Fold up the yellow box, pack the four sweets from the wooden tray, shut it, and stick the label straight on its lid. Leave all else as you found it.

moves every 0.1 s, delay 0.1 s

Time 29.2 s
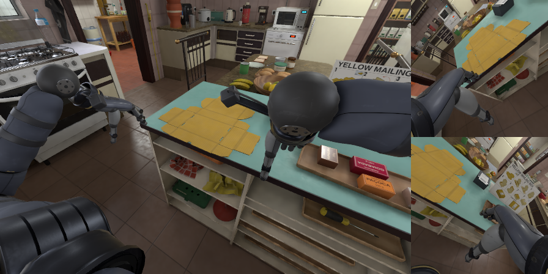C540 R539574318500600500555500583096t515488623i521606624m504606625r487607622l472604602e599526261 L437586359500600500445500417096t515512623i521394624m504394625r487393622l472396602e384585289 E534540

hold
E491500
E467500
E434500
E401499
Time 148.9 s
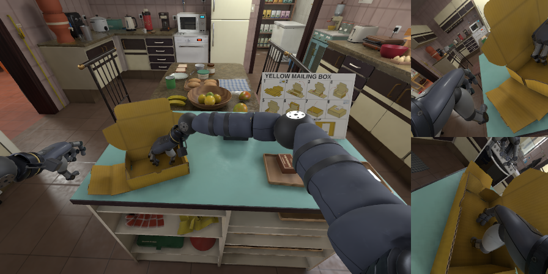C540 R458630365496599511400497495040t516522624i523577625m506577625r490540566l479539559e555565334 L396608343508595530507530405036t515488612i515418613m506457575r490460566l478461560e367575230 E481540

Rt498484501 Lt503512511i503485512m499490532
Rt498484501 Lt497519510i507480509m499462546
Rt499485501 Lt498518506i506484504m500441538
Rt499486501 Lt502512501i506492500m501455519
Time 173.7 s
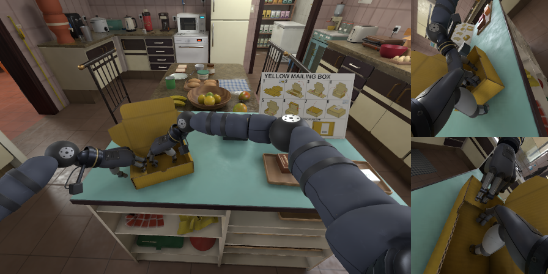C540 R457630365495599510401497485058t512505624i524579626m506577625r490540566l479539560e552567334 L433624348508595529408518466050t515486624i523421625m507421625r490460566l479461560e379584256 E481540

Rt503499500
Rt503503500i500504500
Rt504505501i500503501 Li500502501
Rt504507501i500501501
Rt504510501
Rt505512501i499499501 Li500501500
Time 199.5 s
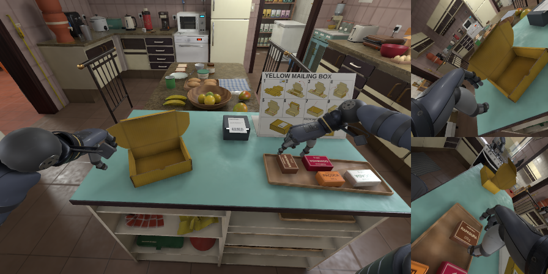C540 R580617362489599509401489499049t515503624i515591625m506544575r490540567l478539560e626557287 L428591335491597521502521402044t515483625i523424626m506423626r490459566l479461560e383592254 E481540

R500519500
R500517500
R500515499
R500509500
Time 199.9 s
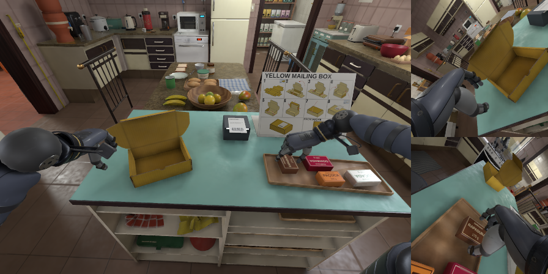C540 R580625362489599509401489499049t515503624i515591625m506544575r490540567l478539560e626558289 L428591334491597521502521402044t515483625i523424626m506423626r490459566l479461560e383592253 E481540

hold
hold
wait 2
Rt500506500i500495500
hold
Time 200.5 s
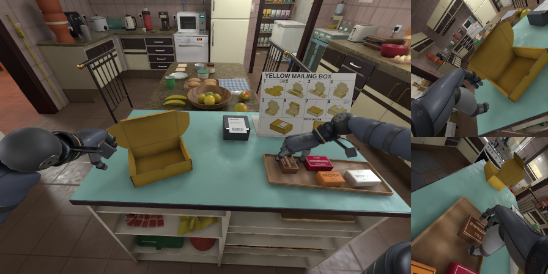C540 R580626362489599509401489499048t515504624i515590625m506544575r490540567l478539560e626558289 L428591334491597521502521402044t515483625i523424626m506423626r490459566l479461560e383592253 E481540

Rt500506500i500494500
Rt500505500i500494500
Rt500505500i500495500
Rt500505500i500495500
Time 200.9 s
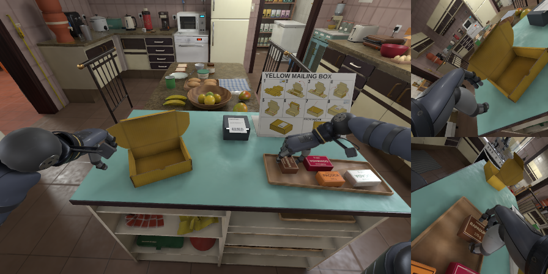C540 R580626362489599509401489499037t516511624i515582625m506544575r490540567l478539560e626558289 L428591334491597521502521402044t515483625i523424626m506423626r490459566l479461560e383592253 E481540

Ri500495500
Rt500498500i500495500
Rt500503500i500496500m500500499r500500499l500500499
Rt500508500i501493500m500500497r500500497l501500497
Rt500514499i501491499
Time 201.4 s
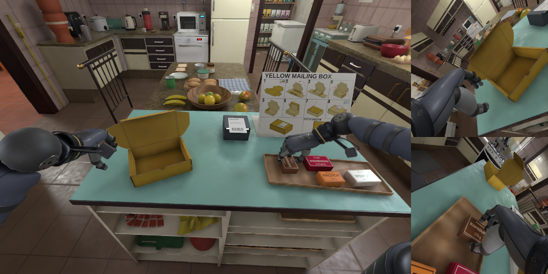C540 R580626362489599509401489499035t515511624i515579625m506544574r490540566l478539560e626558289 L428591334491597521502521402044t515483625i523424626m506423626r490459566l479461560e383592253 E481540

Rm500500497r500500497
Rt501513498i501488498m500500497r500500497l501500497
Rt501512499m500500497r500500497
Rm500500497r500500497
R500496499m500500497r500500497l500500498
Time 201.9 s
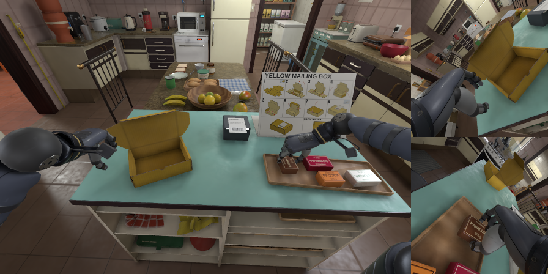C540 R580626362489599509401489499033t515513624i515579625m506544569r490540561l479539555e626558289 L428591334491597521502521402044t515483625i523424626m506423626r490459566l479461560e383592253 E481540

R500481499
R497464500500501500500t501513499m500500497r500501497l500500498
R484460500500505500500
R468466500500510500500m500500497l500501498
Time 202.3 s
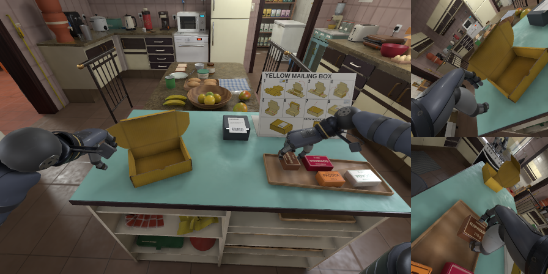C540 R579616362490599509401489501033t515513625i515578625m506544566r491540558l479539553e627557286 L428591334491597521502521402044t515483625i523424626m506423626r490459566l479461560e383592253 E481540

R452480500500515500500
R442492501500518500500m500501498r499501499
R437496501500519501500
R436497500500519501500r499501499l500501499e490496520 Le500500500
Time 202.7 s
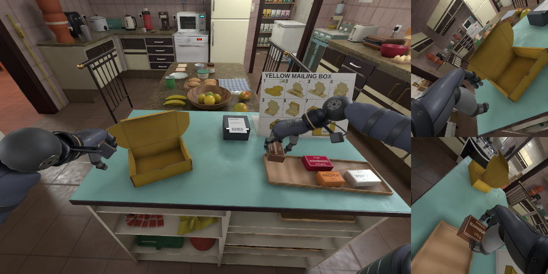C540 R557608363493599511403490524033t515513625i515579625m506544563r490541557l479540552e626556289 L428591334491597521502521402044t515483625i523424626m506423626r490459566l479461560e383592253 E481540

R437497500500519501500
R439496501501518500500
R439498500500518500500r500502499l500501500
R438497501500518501500
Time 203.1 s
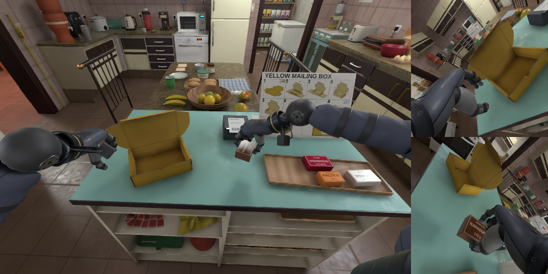C540 R530607363496599513414490550033t515513625i515579625m506545563r490542556l478541551e617554303 L428591334491597521502521402044t515483625i523424626m506423626r490459566l479461560e383592253 E481540

R438497501500518501500
R439497501500518501500e451494543
R441497501501518501500
R444497501501518500500
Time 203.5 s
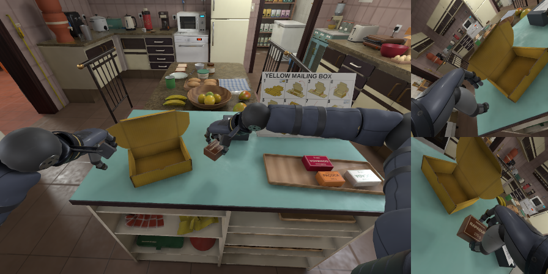C540 R503606363499599513430490571033t515513625i515579625m506545563r490543556l478542551e596552321 L428591334491597521502521402044t515483625i523424626m506423626r490459566l479461560e383592253 E481540

R445498500500517500500
R446498500500517500500
R446498499500517500500e434497518
R448497499501516501500e435496512 Le501501500
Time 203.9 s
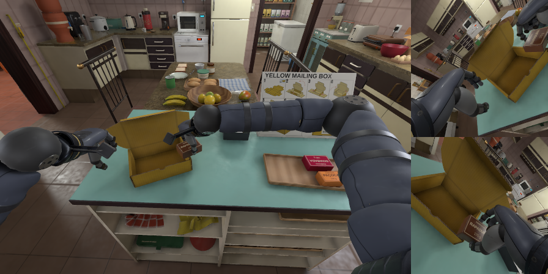C540 R479606363503599513451490587033t515513625i515579625m506545563r490543556l478542551e567552332 L428590334491597521503521402044t515483625i523424626m506423626r490459566l479461560e383592254 E481540

R467497499501510500500
R489499499 L501499499500500500500
hold
hold
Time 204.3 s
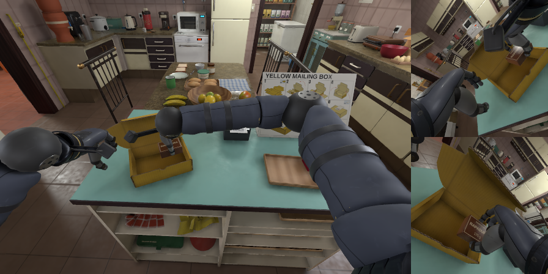C540 R467606363505599513462490592033t516513625i515579625m506545563r490543556l478542551e556552333 L428591334491597521503521402044t515483625i523424626m506423626r490459566l479461560e384592254 E481540

hold
hold
R499498499
R500498500
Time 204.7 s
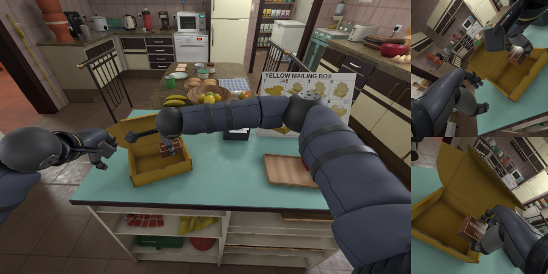C540 R468606363505599513462489592033t516513625i515579625m506545563r490543556l478542551e556552333 L428591334491597521503521402044t515483625i523424626m506423626r490459566l479461560e384592254 E481540

hold
L500500500
hold
hold
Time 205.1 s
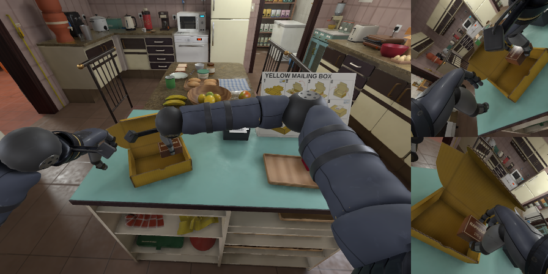C540 R467605363504599513462489592033t516513625i515579625m506545563r490543556l478542551e556552333 L428591334491597521503521402044t515483625i523424626m506423626r490459566l479461560e383592254 E481540

R496510510
R493521519
R492527520500501500500
R494528516
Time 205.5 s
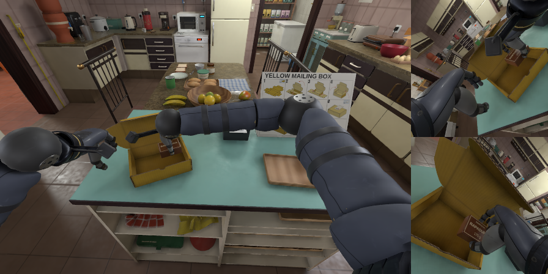C540 R465611368505599513462490592033t516513625i515579625m506545563r490543556l478542551e552556334 L428591334491597521503521402044t515483625i523424626m506423626r490459566l479461560e383592254 E481540

R497527508e493512500
R500523502 Le500499500
R500519500
R500515500
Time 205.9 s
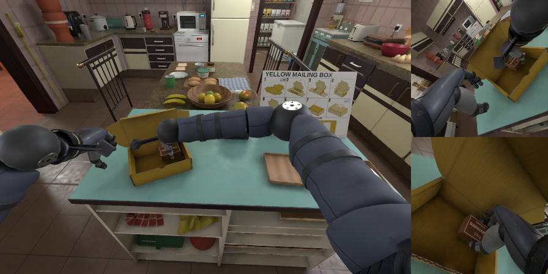C540 R464623371505599513463490592033t516513625i515579625m506545563r490543556l478542551e550561333 L428590334491597521503521402044t515483625i523424626m506423626r490459566l479461560e383592253 E481540

R501510499
hold
hold
Rt500506500i500494500
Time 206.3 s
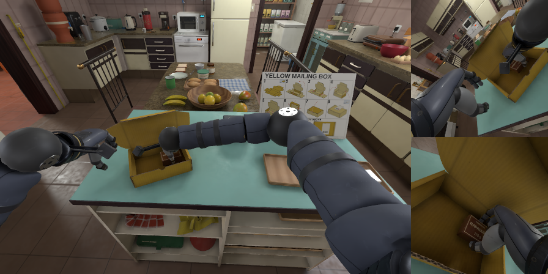C540 R464626371505599513463490592033t516513625i515579625m506545563r490543556l478542551e550562333 L428591334491597521503521402044t515483625i523424626m506423626r490459566l479461560e383592254 E481540

R500499500t499500500i500499500
R500498500t500498500i500501500
R500497500t500497500i500503500
R500497500t500497500i500504500
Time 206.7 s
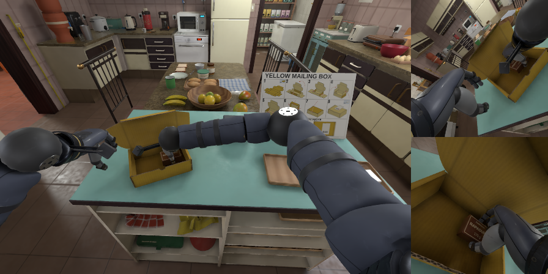C540 R464626371505599513463490592037t515511625i515580625m506545563r490543556l478542551e550562333 L428591334491597521503521402044t515483625i523424626m506423626r490459566l479461560e383592253 E481540

R500497499501500501500t500495500i500506500m500499503r500499502l500499501
R501497498506500503500t500497500m500500506r500496504l501498505
R501497498512500505500m500500506r500499505l500499503
R501497497514500505500m500500506r500499503l501498505
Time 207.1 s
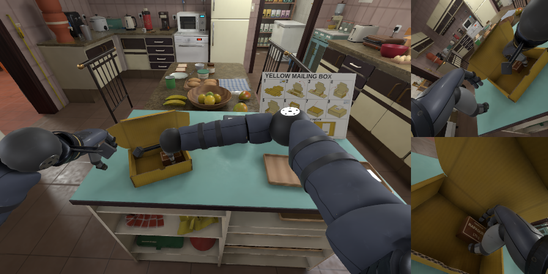C540 R464624371500597522463479591043t515507625i515586625m506544568r490540559l478540554e552563333 L428591334491597521503521402044t515483625i523424626m506423626r490459566l479461560e383592254 E481540

R502496496515500506500m500499505r500501505l501499504
R502497496515500506500m500499505
R501497496513500505500l501499502
R500498498508500503500r500500502l500500502
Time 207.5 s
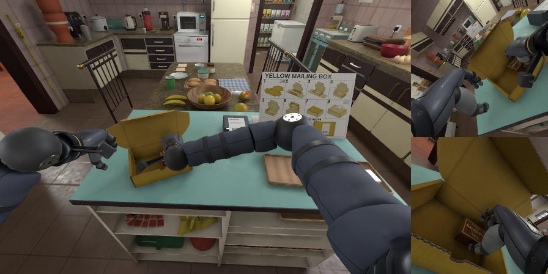C540 R464622371492590543466457584043t515507625i515586625m506543574r490541564l479539558e555567333 L428591334491597521503521402044t515483625i523424626m506423626r490459566l479461560e383592254 E481540

hold
hold
R500500500500500500500r500499501
hold
R500500501501500500500t500507500i500492500
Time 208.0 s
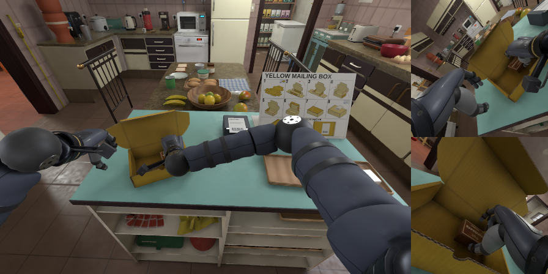C540 R464622371491589545467455583043t515507625i515586625m506543574r490540566l478539560e555568333 L428591334491597521503521402044t515483625i523424626m506423626r490459566l479461560e383592254 E481540

R499501503t500510500i500488500
R498502505502500501500t499500500i500488500
R498502505t500499500i500501500m500500499l500500499
R498502505502500501500t500502500i500501500m500500497r500500497l501500498
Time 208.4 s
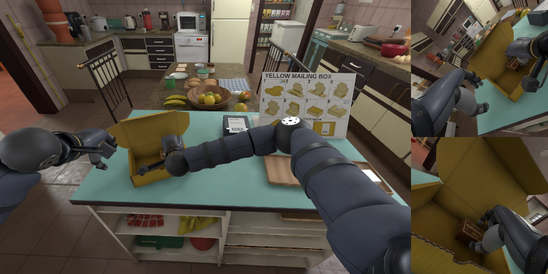C540 R463623372490588547467453582034t515510625i515575625m506543574r490540566l478539560e554569332 L428591334491597521503521402044t515483625i523424626m506423626r490459566l479461560e383592254 E481540

R498502506503500501500l501500497
R498502506502500501500t500509499i500494499m500500497r500500497
R497502506502500501500t500508499i500493499m500500497r500500497l500500498
R498501504t500508499i500493499m500500497l500500498
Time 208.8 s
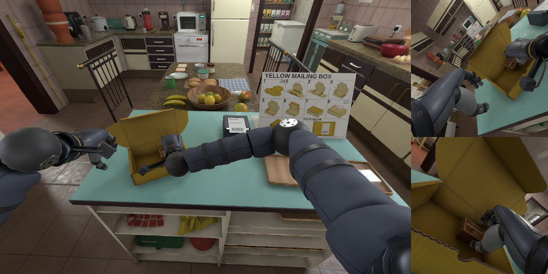C540 R462624375489586550468449580026t515517624i515573625m506543570r490540562l479539557e553570332 L428591334491597521503521402044t515483625i523424626m506423626r490459566l479461560e383592254 E481540

Rt501507499i501494499m500500497r500501498l500501498
Rt501506500i501495500m500501498
Rt500505500i500496500r500501499l500501499
Rt500499501i499506501m500500506r500500505l500499504
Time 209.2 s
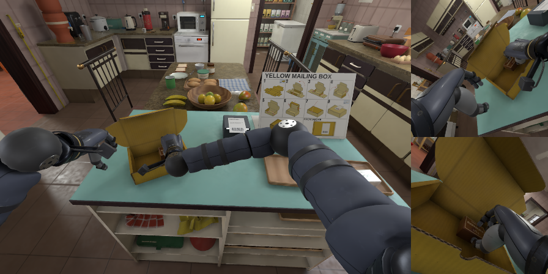C540 R462624375489586550468449580018t515523624i516567624m506544567r490541560l479540555e553570332 L428591334491597521503521402044t515483625i523424626m506423626r490459566l479461560e383592254 E481540

Rt499497501
hold
R501500501m500500502r500500502l500500502
Rm500500501
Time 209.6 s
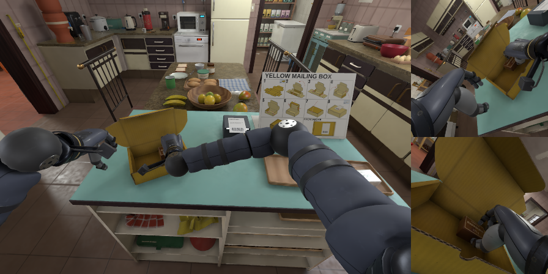C540 R462624376489586551468449580023t515520625i515574625m506543573r490541566l478539559e553570332 L428591334491597521503521402044t515483625i523424626m506423626r490459566l479461560e383592254 E481540

hold
Rt500501499
hold
L500501500501502500500
L498509503505511497500
L495517505510521493500
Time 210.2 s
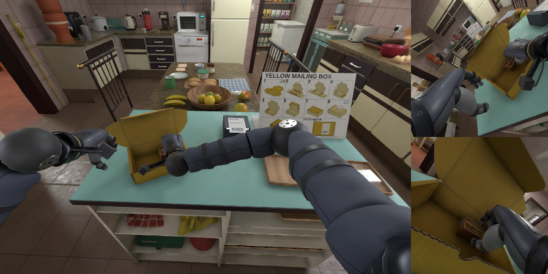C540 R462624376489586550468449580023t515521624i515574625m506543574r490540566l478539560e553570332 L428591335492597523499523403044t515483625i524424626m506423626r490459566l479461560e382594250 E481540

L493520506512525491500
L494519507513526491500
L495518509513526492500
L495518510513524492500
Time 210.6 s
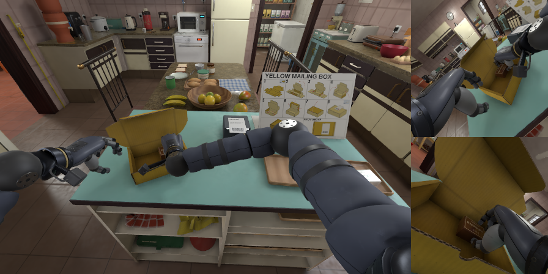C540 R462624376489586551468449580023t515521624i515574625m506543574r490540566l478539560e554570332 L427600339515591538467541415045t515483625i524424626m506423626r490459566l479461560e378597234 E481540

L495518511512523492500
L495517511512522492500
L496518512512523492500
L498522513512525493500
